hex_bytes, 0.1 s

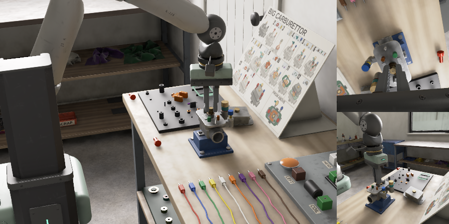R 94 672 1392, 0 100 0, -100 0 1, 11. Camera 1649, -2 44 90, 100 3 0

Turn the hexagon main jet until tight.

7FF8008007FE80CA92ED4
